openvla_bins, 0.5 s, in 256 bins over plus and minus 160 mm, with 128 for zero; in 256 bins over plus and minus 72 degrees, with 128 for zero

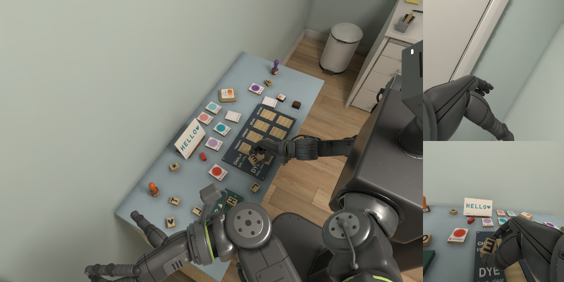R 158 63 1021, -49 62 61, -52 -77 37, 16, tips 13 19 104, 14 58 105, 5 37 53, -8 36 47, -18 35 43. L -145 154 423, -89 -18 43, 44 -64 64, 81, tips 13 10 103, 18 -89 104, 3 -89 105, -11 -90 102, -24 -88 86. Base. Camera 1828, -3 -54 -84

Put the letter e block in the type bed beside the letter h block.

77 205 89 130 109 103 4 129 129 128 128 128 128 128 128 128 128 129 127 128 128 128 128 128 128 128 128 128 255 128 128 128 128 128 128 128 128 128 128 128 128 128 128 128 128 128 128
